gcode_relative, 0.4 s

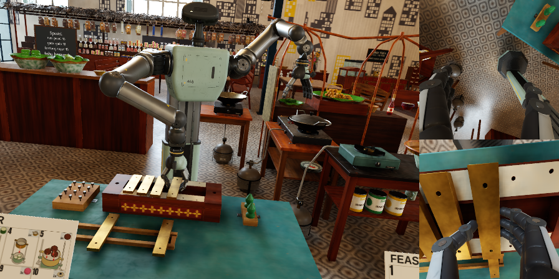R 409 -188 908, 2 1 -100, 42 91 2, 39, tips 0 -30 145, 23 27 147, 0 27 147, -23 27 147. L 313 464 1305, 0 0 -100, 0 -100 0, 126, tips 0 76 145, 23 -74 147, 0 -74 147, -23 -74 147. Base. Camera 1542 -545 1517, -87 39 -31, 38 92 9

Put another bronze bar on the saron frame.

T1 G91 G1 X0.0 Y0.0 Z0.0 A0.0 B0.0 C0.0 S48.6
T1 M100 (thumb) 0.0 -5.8 0.3
T1 M100 (index) 0.0 4.8 0.2
T1 M100 (middle) 0.0 4.8 0.3
T1 M100 (ring) 0.0 4.8 0.3
